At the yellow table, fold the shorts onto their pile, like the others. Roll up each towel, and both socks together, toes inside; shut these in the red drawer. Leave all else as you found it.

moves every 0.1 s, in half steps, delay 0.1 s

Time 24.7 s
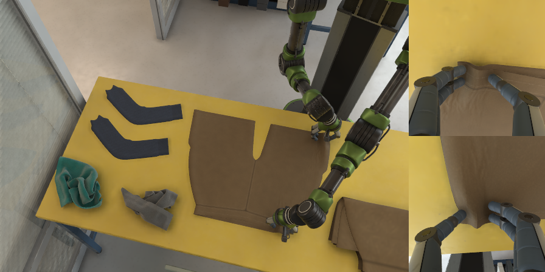C562 R616881446500600500403500522034t500475646i512526646m488526646e587857529 L563881348500600500403500523035t500527645i512475646m488474646e632813412

R493504505t500505500i500495500m500496500 L493506505t500495500i500505500m500505500
R493504505t500505500i500495500m500496500 L493506505t500495500i500505500
R492506504t500505500i500496500m500496500 Lt500496500i500504500m500504500
R492506504t500505500i500496500m500496500 L496506505t500496500i500504500m500504500
R492504504t500505500i500496500m500496500 L495506503t500496500i500504500m500504500
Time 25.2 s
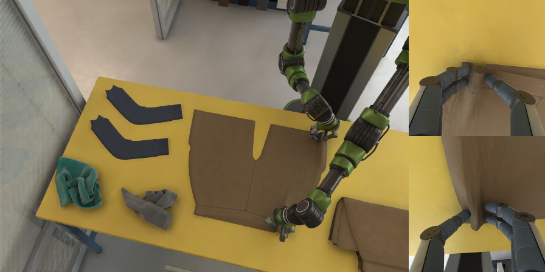C562 R615881446500600500403500522022t500481645i512520646m488521646e587857530 L561881348500600500403500523024t500521645i512481646m488478646e631812412

R493504505t500505500i500496500 L493506505t500496500i500504500m500504500
R493504505t500504501i500496501m500497501 L493506505t500496500i500504500m500504500
R492506504t500504501i500496501m500497501 L493506505t500496500i500504500m500504500
Rt500505500i500496500m500497500 Lt500496500i500504500m500504500
R495506503t500506500i500495500m500496500 L497506503i500504500m500504500
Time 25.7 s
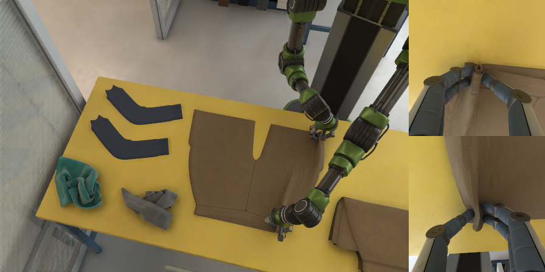C562 R613881447500600500403500522009t500488646i512515647m488515646e587857531 L559881349500600500403500522014t500515645i512486646m488483646e630810411

Rt500506500i500495500m500496500 Lt500496500i500504500m500504500
Rt500505500 Li500504500m500504500
R500504503t500501500i500495500m500496500 Lt500496500i500504500m500504500
Ri500494499m500495500 Lt500496500i500505500m500505500
Ri500493499 Lt500501500i500505500m500505500
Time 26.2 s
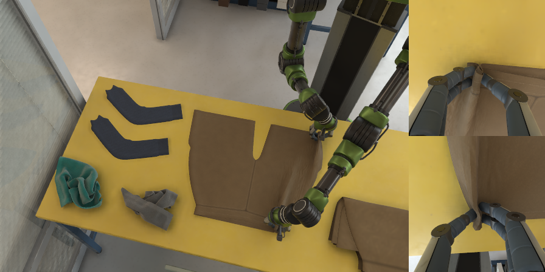C562 R612881447500600499403500522001t500493646i512510647m488511647e587857531 L559880349500600500403500523006t500511645i512490647m488487647e629809411

Ri500498499m500494499 L503506503i500506500m500506500
Ri500499499m500494499 Li500502500m500506500
Rt500505498i500496499m500496499 Li500500499m500506499
Rt500518491i500485494m500487494 Li500500499m500507499
Rt500529482i500476488m500478488 Lt500490496i500510496m500509496
Rt500533476i500472484m500474485 Lt500478489i500520491m500518491
Rt500532477i500473485 Lt500468480i500528485m500526485
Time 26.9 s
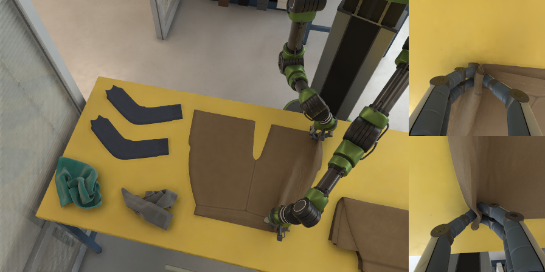C562 R612881447500600500403500522000t500493646i512509647m488509646e587857531 L559880349500600500403500523004t500513645i512492647m488492647e629809411

hold
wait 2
R502500504 L503502503
R502496504500500497500 L503500503497502500500
R500490503498502496500 L502496504
R499482504498502493500 L502490504494504501500
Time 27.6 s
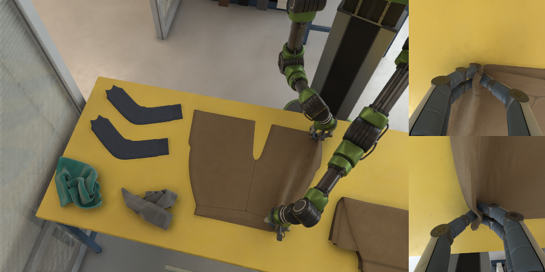C562 R612881447500600500403500522000t500494645i512508646m488509646e587857531 L559881349500600500403501523001t500511644i512493646m488493646e629810412

R496474505496504492500 L502484504492504501500t500471482
R495468506496504489500 L500480503489504501500
R493466505495504488500 L499476504487504500500m500524486
R492466506495504488500 L496474505488504498500
R491466505493506486500 L496476505488504498500
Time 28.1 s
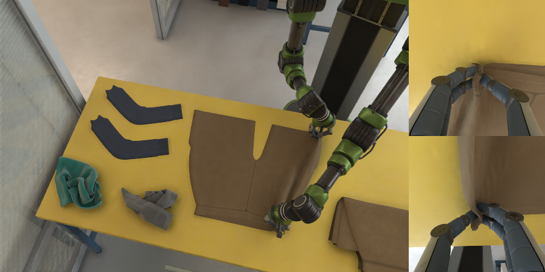C562 R611876447506600497403507525000t500494645i512508646m488509646e586857532 L559878349500600494403502525001t500511644i512493647m488493646e631816415

R489466507493506486500 L496476505488506498500
R488464505493506486500 L496476505487506497500
R488464505491506485500 L496476505487506497500
R485464506491506485500 L493476505485504496500
R484466507490506484500 L491476505485504496500
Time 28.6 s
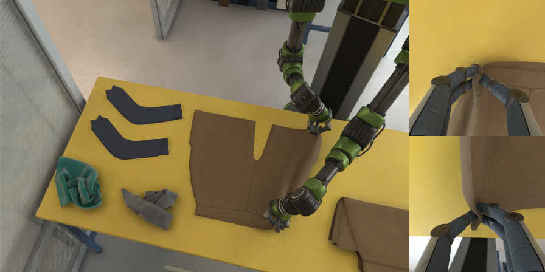C562 R609868448517598491406519528000t500495645i512508646m488509646e587857534 L558873350502599484405507529000t500511644i512493647m488493646e631819419

R481466508490506484500 L488476505484506494500
R478468508491506482500 L486474507484506494500
R475466508490506481500 L485476509484506494500
R474468510488508483500 L484476507482506493500
R475470511488506483500 L484478507484504492500
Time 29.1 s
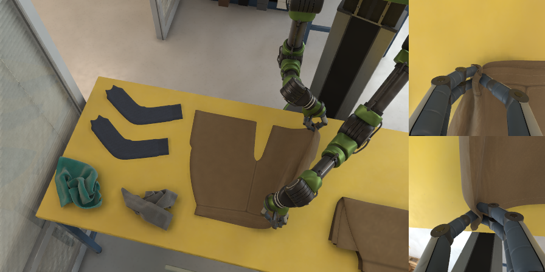C562 R605861449528595484410531531000t500495645i512508646m488509646e587857537 L555868350505596474406513531000t500510643i512493647m488493646e629820421

R480472509489506485500 L485480506485504493500
R484478507492504488500 L488484505488504495500
R488484505494504492500 L492488504493502496500
R493490502497502495500 L496492502494502498500
hold
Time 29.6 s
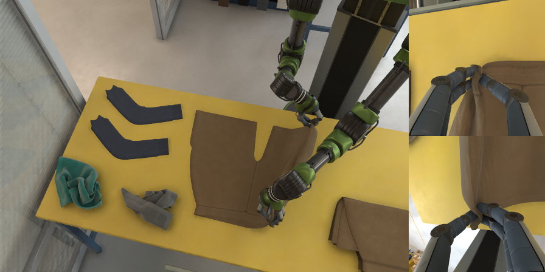C562 R600856450536590477415543531000t500495645i512508646m488509646e589857539 L552865351509593465408521533000t500510643i512493647m488494646e626820424

L502498501
hold
hold
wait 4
B500496502
B501489506
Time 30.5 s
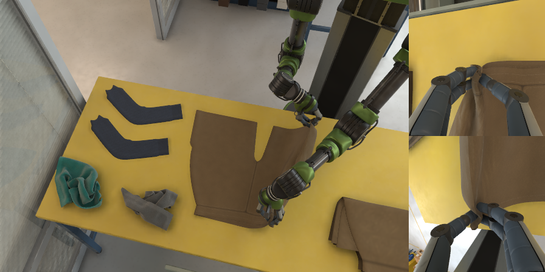C562 R600855450537590476416544532000t500495645i512508646m488509646e589857539 L552864351509593464408522533000t500510643i512493647m488494646e626820424

B502480510
B502472513
R495500506 B503465516
B504458520
B504452523
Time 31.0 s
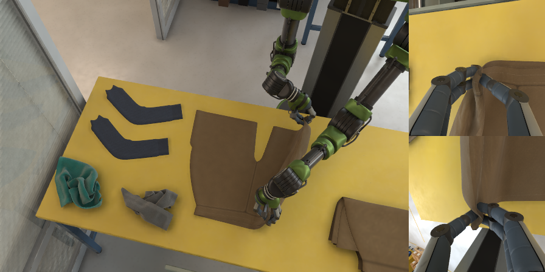C562 R593855453538590477415544528000t500495645i512508646m488509646e578857542 L548864353510593464407522529000t500510643i512493647m488494646e619820429

B504447525
B505443527
B506438530
B506435532
B507432533
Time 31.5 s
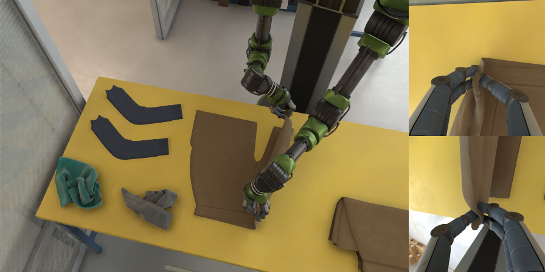C562 R573855461540590481412544520000t500495645i512508646m488508646e549857548 L539864357514593465404522520000t500510643i512493647m488494646e602820439

B507431533
B507430534
B507430534
B507431533
B506434532
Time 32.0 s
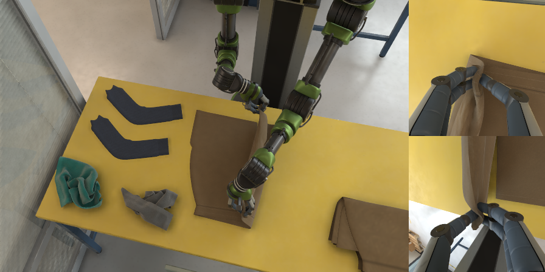C562 R543855468543590487410544507000t500495645i512508646m488508646e504857551 L524864360519593467403522506000t500510643i512493647m488494646e573820451

B506437530
B505440529
B505444527
B504450524
B504456521
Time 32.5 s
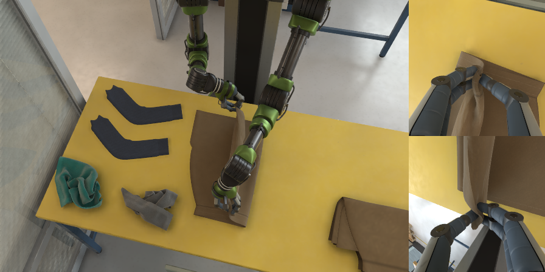C562 R519855471544589492410544497000t500495645i512508646m488508646e473857550 L512864362522593470403522496000t500510643i512493647m488494646e552820457

B503462518
B503469515
B502477512
B501484508
B500492504
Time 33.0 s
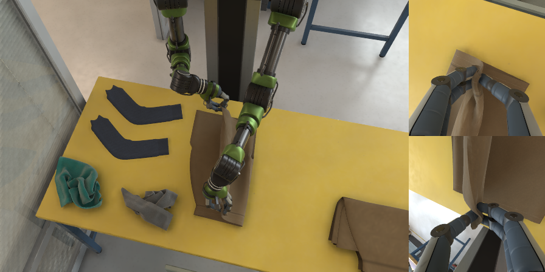C562 R507855471544589494410544492000t500495645i512508646m488508646e459857548 L506864362524593471403522490000t500510643i512492647m488494646e542820459

hold
hold
hold
hold
hold
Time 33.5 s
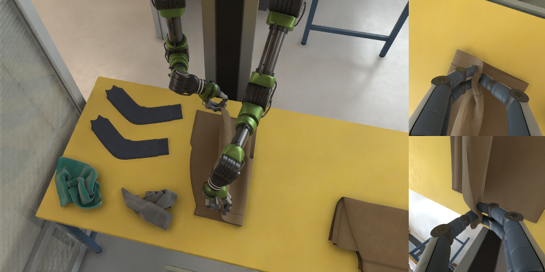C562 R507855472544590494410544492000t500495645i512508646m488508646e458857547 L506864362524593471403522490000t500510643i512492647m488494646e541820460

hold
hold
hold
R497502503499502498500 L499500503499502498500
R491508504497506499500 L494502505498504496500
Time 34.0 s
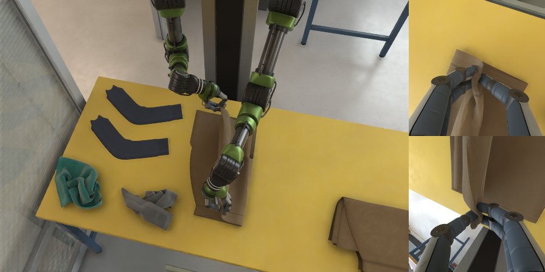C562 R506855472544590494410544492000t500495645i512508646m488508646e457857548 L506864362524593471403522490000t500510643i512492647m488494646e541820460

R484514508497510497500 L488506508494508492500
R478520510494514496500 L482508508492510488500
R475526512493516494500 L480512509491512486500
R472530511492516493500 L477514508491512484500i500528484
R472532511492516493500 L478516510491510484500
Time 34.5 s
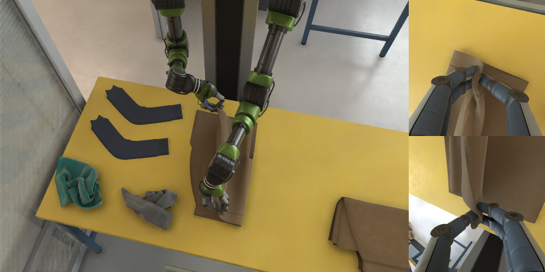C562 R503859472546588489411546497000t500495645i512508646m488508646e457856556 L503866363528590467404527494000t500510643i512492647m488494646e539821461

R474532510492514493500 L480518509491508484500
R476534509490514493500 L480518509491506484500
R478534510492512493500 L482520508490504483500
R478536510493512494500 L482522508492504482500
R478536510493510494500 L484524508492502482500
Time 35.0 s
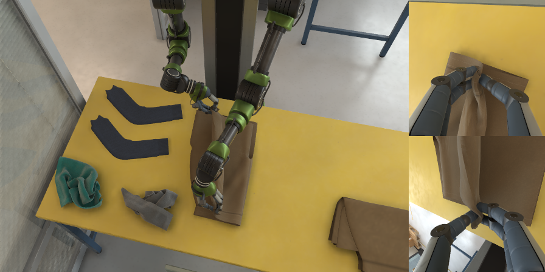C562 R497866474549585479414551503000t500495645i512508646m488508646e460852569 L499870364536584459408538497000t500510643i512492647m488494646e535822464

R479538507492510493500 L485522505490502483500
R482536508492508493500 L485522507490500483500
R487530506493506494500 L489518505492500486500
R491522504 L493514503493500490500
R495512504
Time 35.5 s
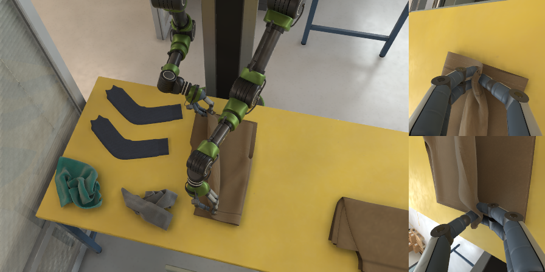C562 R493873475552581472417555506000t500495645i512508646m488508646e465849576 L496875365546576454413550496000t500510643i512492647m488494646e530820465

R499506503499502498500 L499502503498500496500
hold
hold
hold
hold
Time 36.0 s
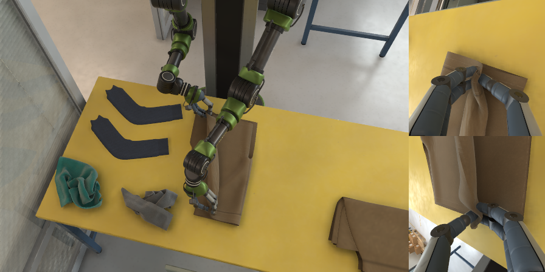C562 R492875475552580470418557507000t500495645i512508646m488508646e466849577 L495876365548574453415552495000t500509643i512492647m488494646e529820465

hold
Rt500529480i500476487m500477488 Lt500474485i500526485m500522488
Rt500514490i500489493m500490494 Lt500487493i500512492m500509494
Rt500491499i500508499m500508500 Lt500507501i500492498m500490500
Rt500479501i500518500m500517501 Lt500517503i500483500m500481501
Rt500477502i500520501m500519502 Lt500520503i500482500m500480501
Ri500514501m500513501 Lm500486501
Rt500494500i500505500m500505500 Lt500505500i500495500m500495500
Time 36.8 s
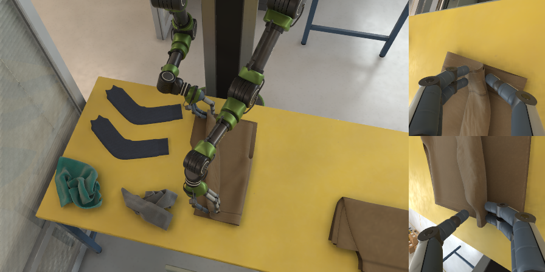C562 R492875475552580470418557507032t500475645i512524646m488524647e466849577 L495876365548574453415552495032t500526645i512477646m488476646e529820465

Rt500500501 Lt500500501
Rt500501500i500499500 Lt500498500m500501500
Rt500501500
hold
L502498504
R499498503
L500498504
R495498503 L495498504
R491498504 L491496504
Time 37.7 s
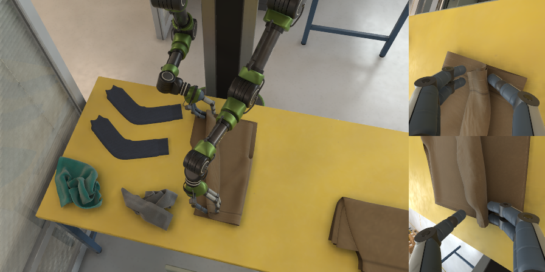C562 R492875475552580470418557507036t500473645i512526646m488526646e466849577 L495876365548574453415552495036t500527645i512474646m488474646e529820466

R486498504 L487496506
R483496506 L483494506
R479496507 L477494508
R477494508 L473492508
R479496507 L471494509
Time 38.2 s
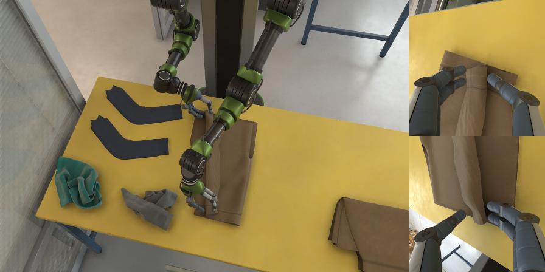C562 R489874476552580470418557507036t500473645i512526646m488526646e469849576 L491875366548574453415552495036t500527645i512474646m488474646e527818465

L471492509
L476494509
L484494508
hold
hold
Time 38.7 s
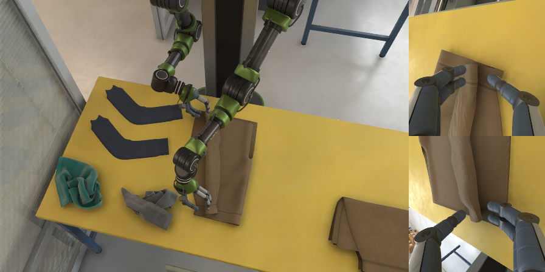C562 R486874476552580470418557507036t500473645i512526646m488526646e471849575 L486874367548574453415552495036t500527645i512474646m488474646e523815465

R501498502
hold
hold
hold
L503498501
L504498500
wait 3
